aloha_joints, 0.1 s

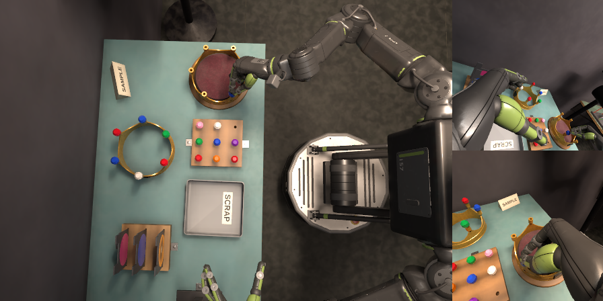R joints 48 52 -31 118 -141 86 -86, 551 -257 138, 41 45 -79, 74 -67 1, 0, tips 15 40 124, 17 50 125, 7 44 68, -10 41 60, -22 40 54. L joints 55 30 2 98 -104 82 -120, 549 192 324, 7 -95 -29, -100 -7 -1, 96, tips 15 12 123, 21 -106 124, 4 -106 125, -13 -107 122, -28 -104 102. Torso joints 359. Camera 568 6 1053, 0 -10 -100, -100 -1 0
[0.961, 0.516, 0.029, 1.702, -1.823, 1.440, -2.087, 1.00, 0.015, 0.012, 0.123, 0.021, -0.106, 0.124, 0.004, -0.106, 0.125, -0.013, -0.107, 0.122, -0.028, -0.104, 0.102, 0.844, 0.899, -0.536, 2.056, -2.469, 1.502, -1.497, 0.00, 0.015, 0.040, 0.124, 0.017, 0.050, 0.125, 0.007, 0.044, 0.068, -0.010, 0.041, 0.060, -0.022, 0.040, 0.054, 0.359]

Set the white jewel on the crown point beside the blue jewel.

[0.961, 0.516, 0.028, 1.701, -1.823, 1.439, -2.087, 1.00, 0.015, 0.012, 0.123, 0.021, -0.106, 0.124, 0.004, -0.106, 0.125, -0.013, -0.107, 0.122, -0.028, -0.104, 0.102, 0.845, 0.897, -0.538, 2.053, -2.469, 1.502, -1.498, 0.00, 0.016, 0.054, 0.119, 0.019, 0.036, 0.120, 0.007, 0.045, 0.066, -0.010, 0.042, 0.058, -0.021, 0.041, 0.054, 0.359]
